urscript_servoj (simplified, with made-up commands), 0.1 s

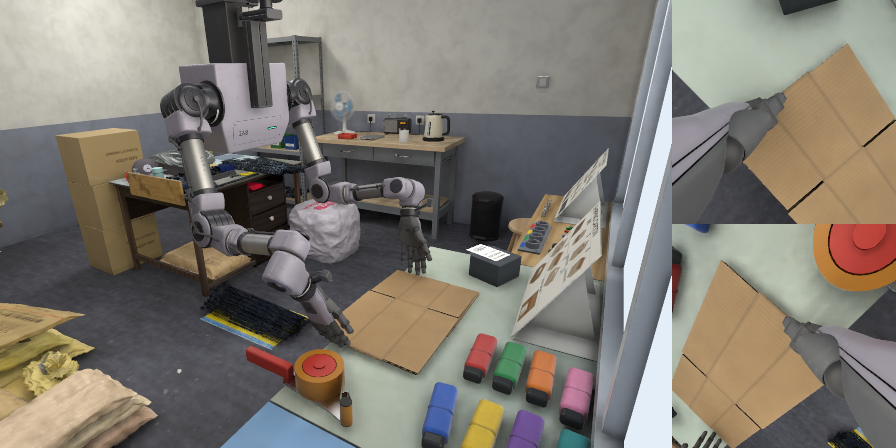R joints 19 11 81 51 -90 87, 536 -184 109, 4 97 -22, 20 -22 -95, 30, tips 55 104 74, 30 144 97, 5 154 101, -20 145 97, -44 122 85. L joints 17 -1 87 23 -92 92, 535 151 95, 11 -88 -47, -17 -48 86, 30, tips 56 -104 74, 30 -143 97, 5 -155 100, -20 -144 98, -44 -122 85. Torso joints 472. Base. Camera 1058 -900 646, -57 75 -35, 80 59 -3
right: servoj([0.3336, 0.1890, 1.4072, 0.8860, -1.5722, 1.5174])
right: rq_move(175)
right: set_thumb([0.055, 0.104, 0.074])
right: set_index([0.030, 0.144, 0.097])
right: set_middle([0.005, 0.154, 0.101])
right: set_ring([-0.020, 0.145, 0.097])
right: set_little([-0.044, 0.122, 0.085])
left: servoj([0.2920, -0.0229, 1.5200, 0.4009, -1.5987, 1.6043])
left: rq_move(174)
left: set_thumb([0.056, -0.104, 0.074])
left: set_index([0.030, -0.143, 0.097])
left: set_middle([0.005, -0.155, 0.100])
left: set_ring([-0.020, -0.144, 0.098])
left: set_little([-0.044, -0.122, 0.085])
set_torso([0.472])
set_base([0.000, 0.000, 0.0000])

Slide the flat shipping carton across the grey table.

right: servoj([0.2552, 0.2042, 1.5098, 0.9198, -1.5941, 1.5285])
right: rq_move(176)
right: set_index([0.030, 0.143, 0.097])
right: set_middle([0.005, 0.153, 0.102])
left: servoj([0.1897, -0.0206, 1.6540, 0.4068, -1.6278, 1.6328])
left: rq_move(178)
left: set_thumb([0.056, -0.104, 0.075])
left: set_index([0.030, -0.142, 0.098])
left: set_middle([0.005, -0.153, 0.103])
left: set_little([-0.044, -0.123, 0.085])
set_base([0.000, 0.000, 0.0002])
